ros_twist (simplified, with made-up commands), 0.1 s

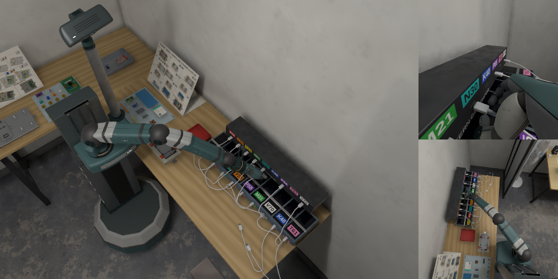R 651 589 114, -2 64 -77, 100 4 1, 13, tips 17 27 106, 17 67 108, 6 43 74. Base. Camera 1188 -159 1703, -45 35 -82, 64 77 -3

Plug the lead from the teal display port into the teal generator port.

twist: {linear: {x: 0.002, y: -0.006, z: -0.007}, angular: {x: 0.00, y: 0.00, z: 0.00}}
gripper: {position: 0.013}
thumb: {thumb_x: 0.000, thumb_y: 0.000, thumb_z: 0.000}
index: {index_x: 0.000, index_y: 0.000, index_z: 0.000}
middle: {middle_x: 0.000, middle_y: 0.000, middle_z: 0.000}
cmd_vel: {linear: {x: 0.000, y: 0.000}, angular: {z: 0.00}}
